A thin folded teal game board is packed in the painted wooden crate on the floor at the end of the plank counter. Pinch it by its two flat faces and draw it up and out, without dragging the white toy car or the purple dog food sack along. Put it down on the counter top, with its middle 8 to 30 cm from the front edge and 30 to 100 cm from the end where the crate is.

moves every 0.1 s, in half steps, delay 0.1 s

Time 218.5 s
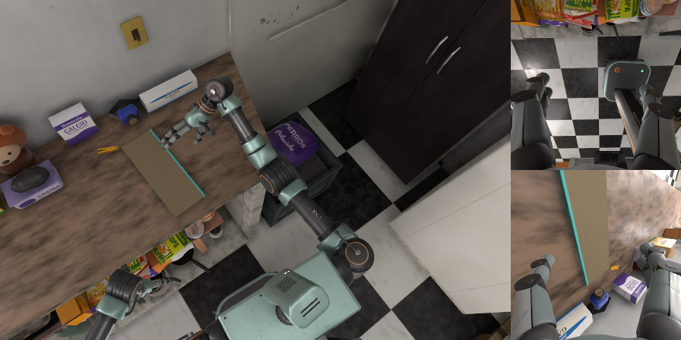C566 R454763393445574461440433457125t500429646i512570647m488570647e532750358 L431798276500600500586500551126t500575645i512426647m488426647e410734199

hold
hold
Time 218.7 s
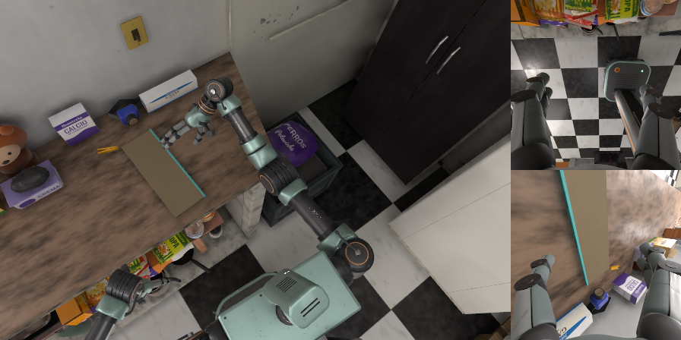C566 R454763393445574461440433457125t500429646i512570647m488570647e532750358 L431798276500600500586500551126t500575645i512426647m488426647e410734199

hold
hold
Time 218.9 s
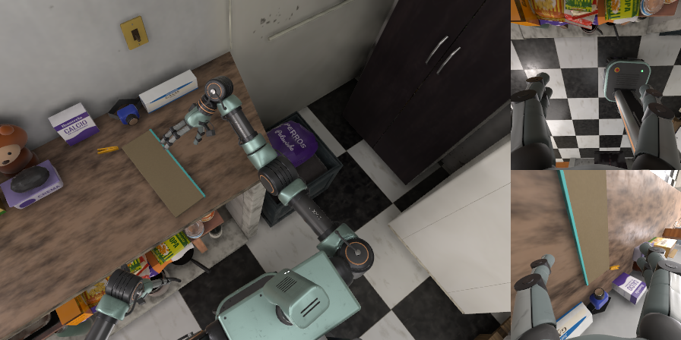C566 R454763393445574461440433457125t500429646i512570647m488570647e532750358 L431798276500600500586500551126t500575645i512426647m488426647e410734199

done
